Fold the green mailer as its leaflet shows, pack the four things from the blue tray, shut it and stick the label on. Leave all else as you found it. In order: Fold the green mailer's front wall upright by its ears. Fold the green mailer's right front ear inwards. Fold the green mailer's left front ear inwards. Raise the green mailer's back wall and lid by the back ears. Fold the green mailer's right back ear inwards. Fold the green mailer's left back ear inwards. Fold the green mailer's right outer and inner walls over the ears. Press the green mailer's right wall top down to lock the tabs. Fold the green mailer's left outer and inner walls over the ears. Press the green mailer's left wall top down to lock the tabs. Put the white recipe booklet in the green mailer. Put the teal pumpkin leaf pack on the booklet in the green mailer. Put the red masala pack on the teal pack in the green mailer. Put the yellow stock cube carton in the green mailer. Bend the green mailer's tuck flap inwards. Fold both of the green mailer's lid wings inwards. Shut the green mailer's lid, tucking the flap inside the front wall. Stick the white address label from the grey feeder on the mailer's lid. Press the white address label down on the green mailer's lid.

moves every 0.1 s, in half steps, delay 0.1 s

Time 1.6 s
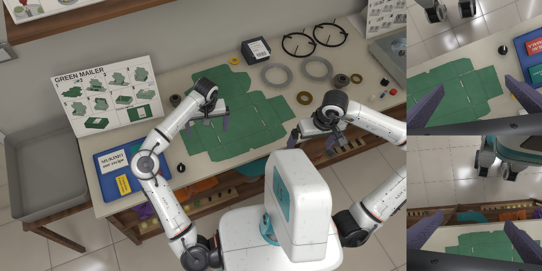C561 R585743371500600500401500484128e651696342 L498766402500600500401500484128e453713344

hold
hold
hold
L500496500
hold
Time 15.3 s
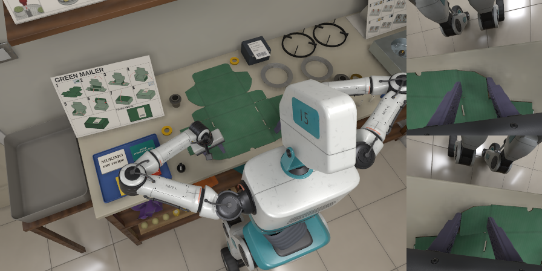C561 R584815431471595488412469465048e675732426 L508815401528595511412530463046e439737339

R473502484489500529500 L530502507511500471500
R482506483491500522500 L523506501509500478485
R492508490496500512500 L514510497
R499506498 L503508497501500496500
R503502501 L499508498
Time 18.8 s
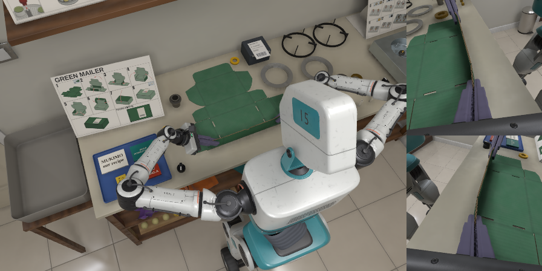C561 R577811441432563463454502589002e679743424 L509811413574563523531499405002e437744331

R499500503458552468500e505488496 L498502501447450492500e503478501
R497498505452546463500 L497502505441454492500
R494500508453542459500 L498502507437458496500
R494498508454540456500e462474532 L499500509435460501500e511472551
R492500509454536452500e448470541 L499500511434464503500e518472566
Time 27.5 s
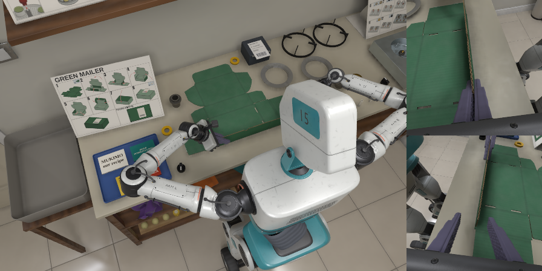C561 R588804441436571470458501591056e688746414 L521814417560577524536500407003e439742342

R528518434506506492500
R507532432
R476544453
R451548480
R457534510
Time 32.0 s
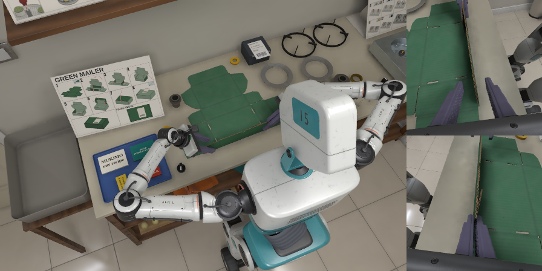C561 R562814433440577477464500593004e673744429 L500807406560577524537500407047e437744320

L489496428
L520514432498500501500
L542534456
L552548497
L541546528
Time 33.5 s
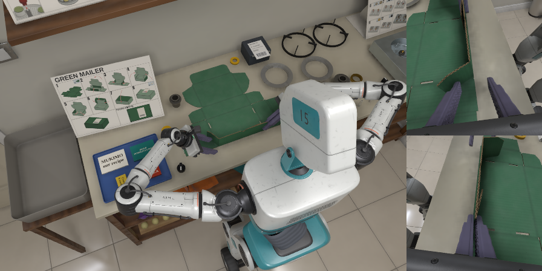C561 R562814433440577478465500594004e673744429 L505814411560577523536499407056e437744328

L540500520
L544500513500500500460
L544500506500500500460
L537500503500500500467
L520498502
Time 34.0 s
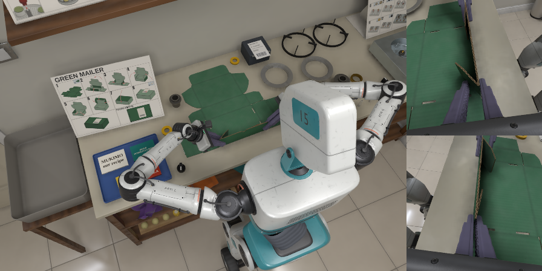C561 R563814433440577477464500593004e673744429 L516814416560577523536500407014e438741339

L512498498
hold
hold
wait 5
R492500496501498502540 L509498501501502497540
R492500496501498502540 L509498501501502497540
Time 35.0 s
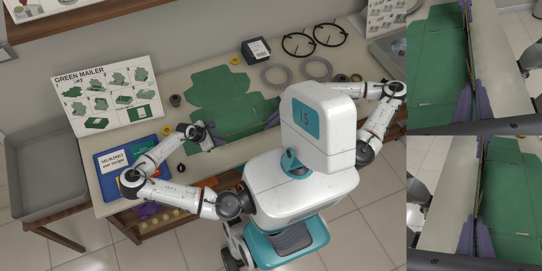C561 R563814434440577477465501594004e674744428 L518814416559577524537500407006e439741339

R492500496501498502540 L509498501499502498540
R493500498501498502540 L506500500499502498540
R498500501500498500540 L500502500500502500535
R500500500500500500540
R500500500500500500540
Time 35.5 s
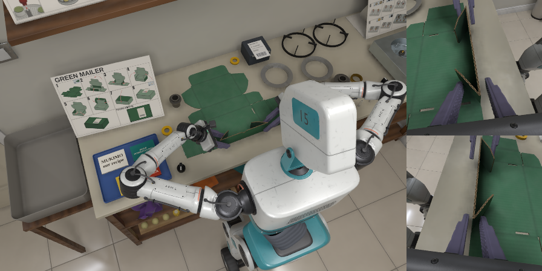C561 R562814433440577477464500593034e673744429 L519814416560577523537500407047e439741340

R500500500500500500522
hold
L499500498
R500500506500500500508 L494500502500500500507
R499500523 L479500513
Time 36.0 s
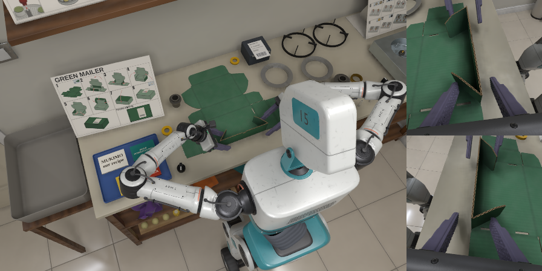C561 R562814433440577477464500593074e673744429 L519814416560577523536500407074e439741340

R504500537 L463498521
R520496534 L454496509
R536492526501500502496 L454494494500500500497
R544490519 L455490485
R539486527496510493489 L454484494494490502489
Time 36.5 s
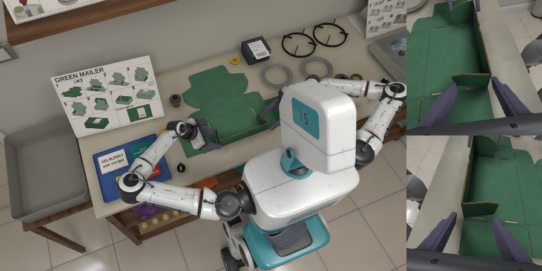C561 R568813441440576477464499593074e675745428 L508813418560577523536500407074e438743336

R522482546486534477500e491470505 L451482518475466506500
R510480562478554465488 L452480539460446511494e511454539
R506480568474562460500 L453480547456436513500e518442555
R503482566477566461495 L453482547456434513495
R496486565481568462500 L458486550458434514500
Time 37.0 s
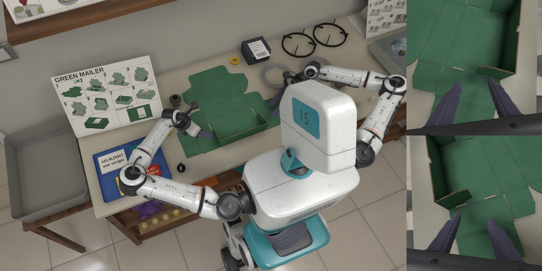C561 R572808454451586484500518598056e671737430 L496808424546586522567482428057e440735340

R490488565484568463500 L463490554463432516500
R484494565486568465500 L469494559468430517500
R477500563489570468500 L475500563470430518500
R470506563494572468500 L480506566473430520500e570466590
R469522559496568470500 L485520562477432520500e574482589
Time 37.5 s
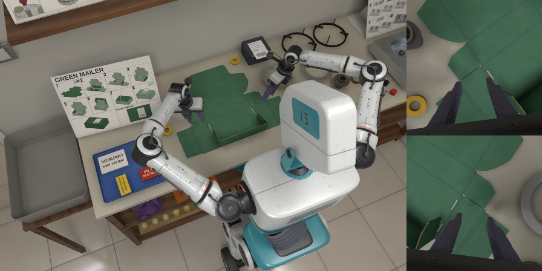C561 R569806471475597493565521573051e649727438 L486806439522597512597479491052e451723361

R472550547497556473500 L488548553481444519500e561522581
R479560532500540481500 L493560536487460513500e539542561
R491538516501520491500 L497538518494480506500
L499510504
hold
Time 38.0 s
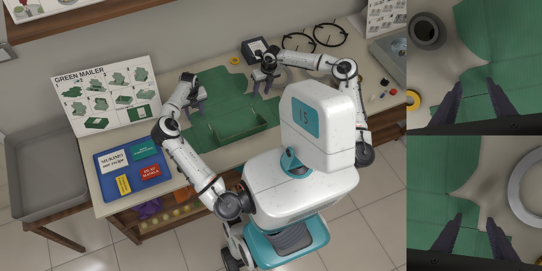C561 R563816482494600497593506536051e626728442 L484816451506600501593494537052e465727379

L500502500502500499500
R498502501500500500500
hold
hold
R491506499500498500500 L493506492500498500500
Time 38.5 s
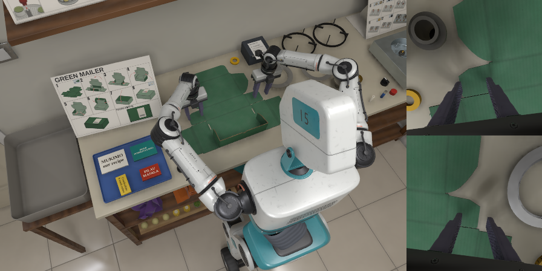C561 R563816482494600498593506536051e626728442 L484816451506600502593494537052e465727379

R482512497500494500500 L487512485500496500500
R486514496 L491514491
R496514499 L497514497
R500512500 L502514499
R497510499 L503512501
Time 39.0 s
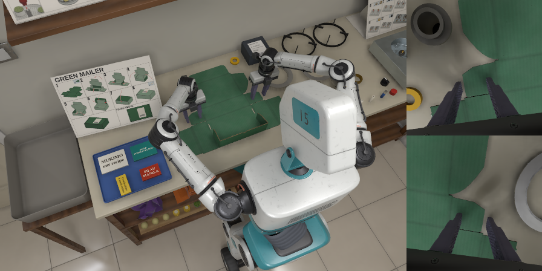C561 R560819482494600498592506539051e624730442 L482819449506600502592494538052e463728378

R488506496 L510506505
R480504492 L520502508
R485502492 L517502507
R490500495498500501497 L512500504501500497497
R490496495 L512496504
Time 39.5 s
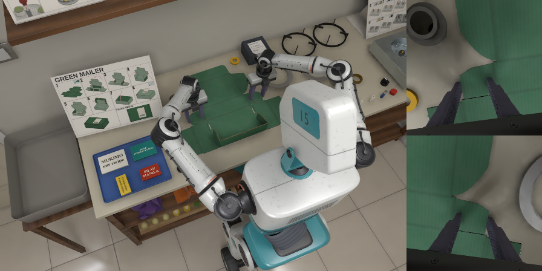C561 R559820481496600498592505538053e622731442 L484820450504600502592495539054e464728379

R490490495 L512490504501502497500
R487484494 L514482504
R487478494 L515476506
R485474492 L516474505
R482472491 L519472506
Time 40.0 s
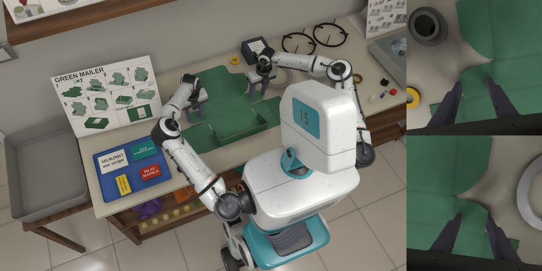C561 R559816481496600498592504538052e621730442 L484816450504600501592496538052e465727379

R480472490 L522472508
R480476492498500507507 L519476506502500493507
R496490501494500519500 L501490504507500483500
R511508513489498529512 L484508501511500471512
R512528517487500530500 L480528503513500470500
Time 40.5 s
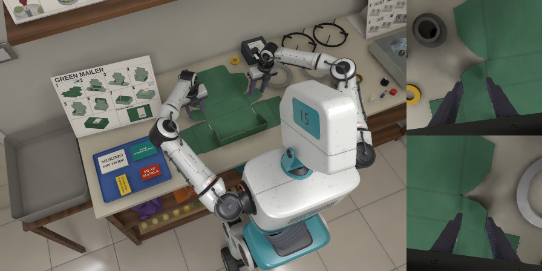C561 R557811481488599495592513538060e624728442 L485811451511599505592488538050e464725377

R506538513491500522500 L487538504511500477500
R502526506496500512500 L497526503506500487500
R501508502 L498510501501500496500
L500500500
hold
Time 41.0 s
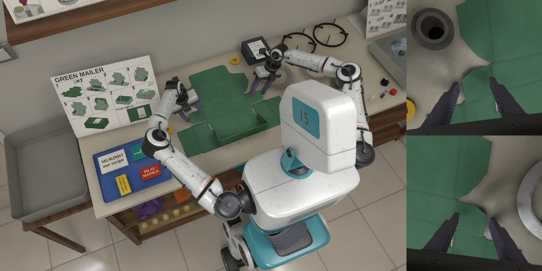C561 R559817483475596490589527537064e632735443 L482817451525596510589473537064e456733372

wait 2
R486500496 L515500508
R477498493499500503492 L527498516501500497492
R482490496495500510500 L520488515505500490500
R484480497492500520471 L514478510508500480471
R479478494490500527500 L518478511510502473500
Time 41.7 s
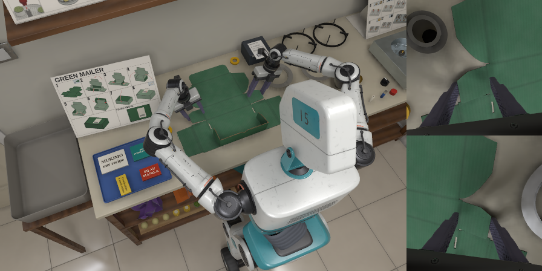C561 R556816483473596489588529536065e631736443 L485816453527595511588470537066e457734373

R470484491487500530460 L526486515511502471460
R468500494488498527470 L527500516510500473463
R475510500492500520500 L516508516508500480473
R488508502496500512500 L508508510507500489500
R498504501499500504500 L501506502
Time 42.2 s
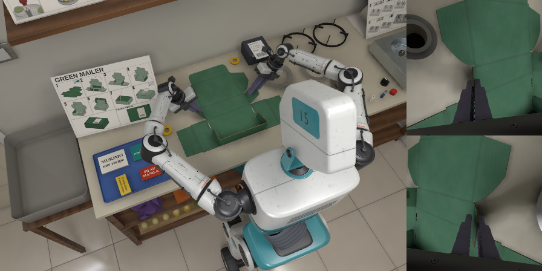C561 R551813482454587480580550533012e635742444 L489813456546587519580450533003e453740370

R503502501
hold
hold
hold
R502494499504492501500 L501500497515500508500
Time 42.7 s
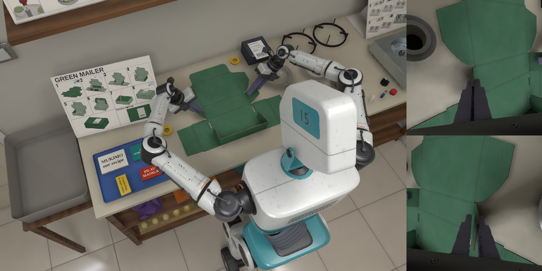C561 R550814482451585480578553532012e636743444 L490813457549585520578447532002e453741370

R506486498507484502500 L504494492532500515500
R508482491501474497500 L504492488544500517500e458472425
R509486484496466493488e451494504 L504492486546502516500e462480424
R510490480494462489500 L503494484547504516500e467490427
R510490480501466489500 L504494482547504516500e477490436
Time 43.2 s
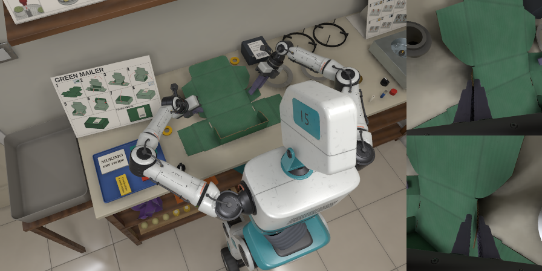C561 R552811480457586472572551547012e631742444 L490811455540580545584448517003e445736355

R509494482511478496500 L504496482541504516500e482500447
R509498482518486504500 L508498487536506513510e484518457
R508498485520492508500 L507500489530508509500e485528463
R504500488518494509500 L508500491526508508500e490534470
R504500494516492509500 L504500492521506506500
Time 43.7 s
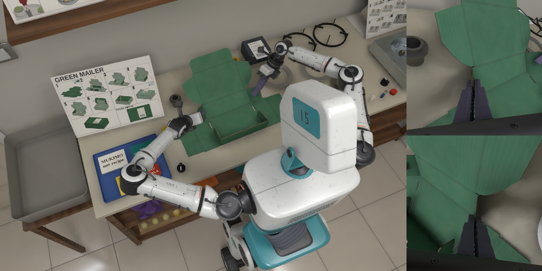C561 R554809476463589474563545563002e636738443 L491809452534564569589454499003e439739341

R505500496517492513500 L502498493516508503500
R505500496517492513500 L502498493509512503500
R505502496517492513500 L499502492506514504500e503484501
R505504496517492513500 L498500494503518508500e498500494
R505502496522490516500 L499502492494524513500
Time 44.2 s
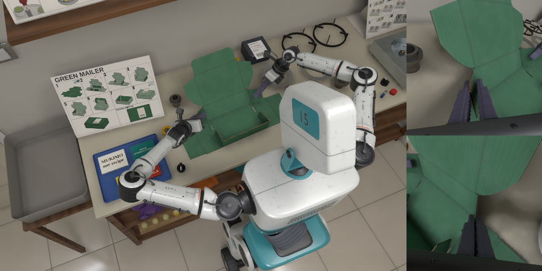C561 R556809474453587485553541574002e648739441 L492809449539555574590459483013e438741337

R505502496525486517500 L501502489486530515500
R508506493525482519500 L502504487485536518487
R509504495530476521500 L502504487485542524500
R509504495533472523500 L500506487490544527500
R508506497530468520500 L497504492504540520500
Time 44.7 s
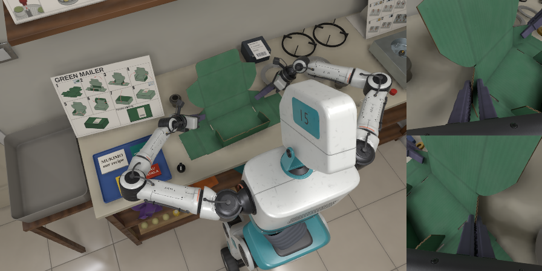C561 R557810473438578496534532588002e661743436 L492810446548569554587470460013e439744340

R508508499527464516500 L492508494518538511500
R508506504526458515500 L488512496527542510500
R506504504528452514500 L487512500531548511500
R505506509527446512500 L487512504530554513500
R503504509530442509500 L487512504529556518500
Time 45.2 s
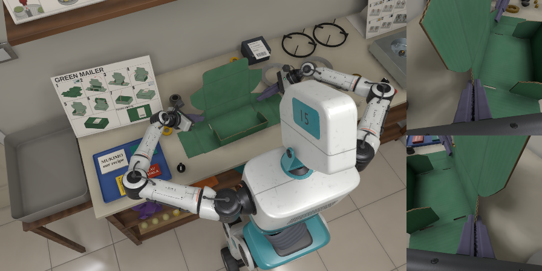C561 R558811472425565489495511599002e666754433 L492810445562565544565488425003e439751343

R501502508539440508500 L489512504533558523500
R501502504547442508500 L492510501539556529500
R502502499555450507500e493490504 L495510497546548535500
R503500495561456507500 L499508496549542539500
R502498493565458504500 L500508494548540543500e492486482
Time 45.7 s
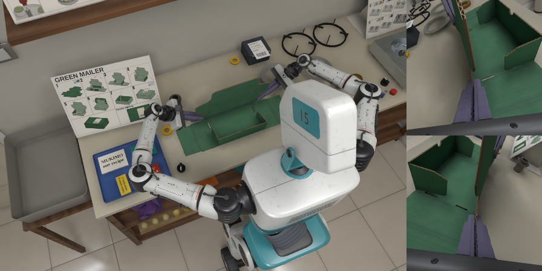C561 R559811473429565474446474580002e658757437 L491810445569565531517527405002e442756350

R503498495549472501500 L499506496535528535500e493482485
R506498498507504502500 L499506498504498505500
R511500501473528503500 L498506501479472482500
R512502504460538501500 L499508503468464475500
R511500503459540497500 L501508502466462475500
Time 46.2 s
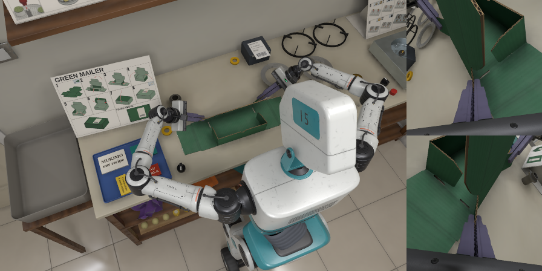C561 R559811472430569481437454562002e663756435 L493810445564568535498547412002e441755347

R511502503458542495500 L503510501465460478500
R509502503460542492500 L502510499464460480500
R509504501459542491500 L502512499462462481500
R507504502465536491500 L502512499467468484500
R508504504479520494500 L501514497480482492500
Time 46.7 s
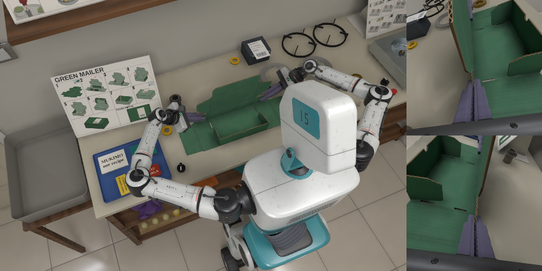C561 R562812472425563483469489594002e666757433 L494810446567563539542511410002e440755346

L501514496
hold
hold
L500500500500500500500
hold
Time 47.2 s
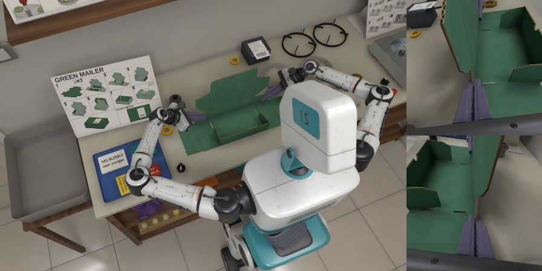C561 R562812472425564483476497597002e667756432 L494810446566564539549503413002e440754346

hold
L496502501
hold
L500500500500500500500
hold
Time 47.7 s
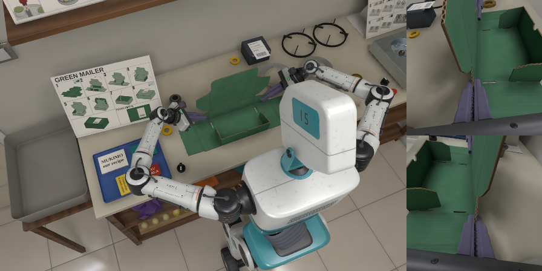C561 R563812472425563483477498597002e667756432 L495810446566565538548502412002e441754347

R500500500
hold
L498500501500500500520
hold
hold
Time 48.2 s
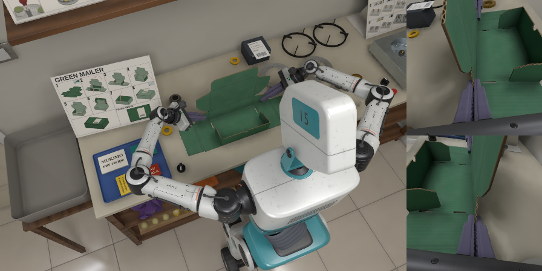C561 R563812472425563483477498597002e667756432 L495810446566565537548502412002e441754347

hold
R500500500
L510510505501506496500
L523520511502516493494
L535520516503518491500
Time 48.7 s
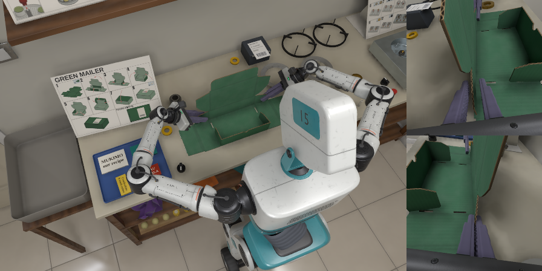C561 R563812472425564483477499597002e667756432 L496811447569563535545501411022e441755348

L542514518504512488491
L546510516504506486500
L544506517504504486500
L532504513503502491500
hold
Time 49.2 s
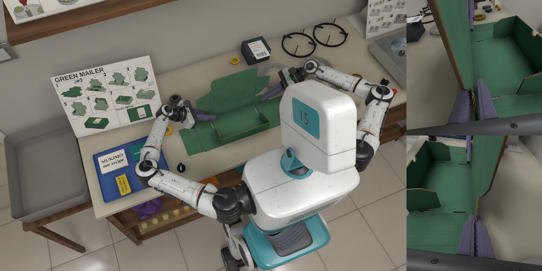C561 R563812472425564483477499597002e667756432 L507815451579554531536500407013e446762357

L503500501
L500500500500500500500
hold
R500500500502500499522 L500500500500500500487
hold
hold
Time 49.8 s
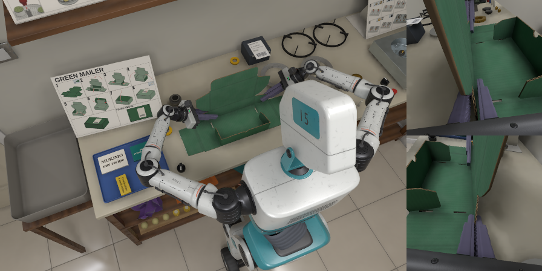C561 R563812472425564483477498597002e667756432 L508815452579553531536500407013e447763358

hold
hold
hold
R507494502499500498504
R530474507
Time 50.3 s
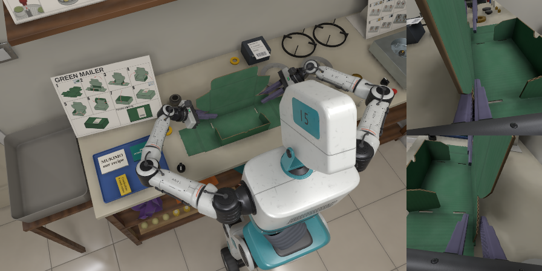C561 R563812472425564483477498597028e667756432 L508815452579553531536500407003e447763358

R548460518503496497518
R552462535504488488500
R542476551503482482509
R520490565501482483500
R497506566499486485500
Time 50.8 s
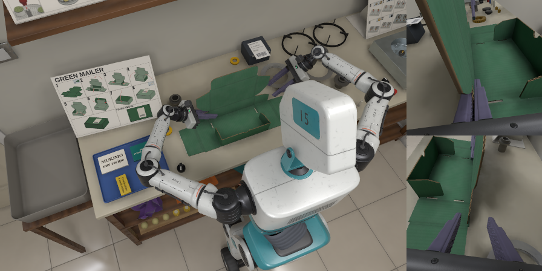C561 R574804481433571478468499595055e665752434 L508815452579553531536500407003e447763358

R472522556
R459536535
R456548500
R463548472
R486528458
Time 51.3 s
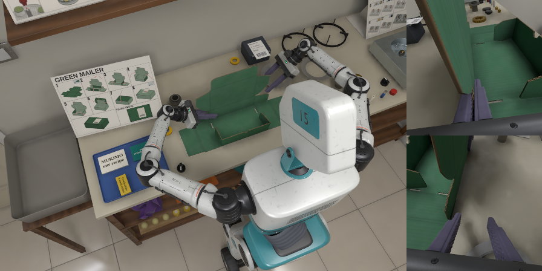C561 R566812489438574475463501593055e646754442 L508815452579553531536500407003e447763358

R504508454502500499500
R506500454
R497500453499500503500e539492485
R487500454496500508500
R478500459495500510500
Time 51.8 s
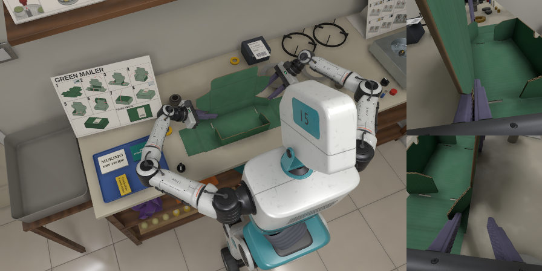C561 R565814477437574476464500593055e657754438 L508815452579553530536500407003e447763358

R468500462493500517500
R462500468492500522497
R456502477491500522500
R451502485492500520500
R451502491493500517460
